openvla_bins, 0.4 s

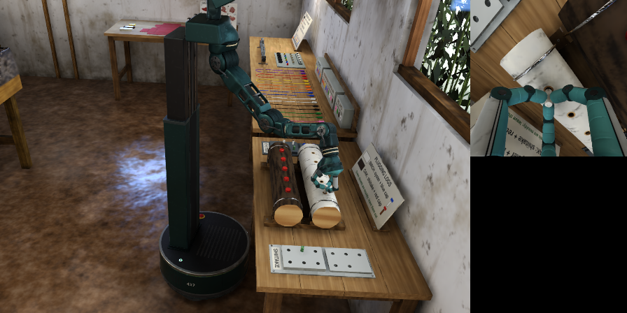R 365 133 1589, -5 85 52, -35 -50 79, 7, tips 0 -12 135, 10 6 135, -11 6 135. Base. Camera 1063, 5 -86 -51

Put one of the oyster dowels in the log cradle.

128 135 132 128 128 128 0 128 128 128 128 128 128 128 128 128 128 128 128
